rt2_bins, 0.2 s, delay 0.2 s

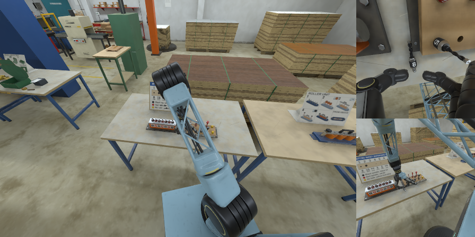R 650 7 48, -23 -6 -97, -44 -88 16, 29, tips 0 -27 158, 30 122 159, 0 25 160, -30 122 159. Camera 20 187 908, 69 -14 -71, -20 -98 0

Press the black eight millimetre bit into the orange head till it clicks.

0 128 128 121 128 128 128 207 128 128 128 128 128 128 128 128 128 128 128 128
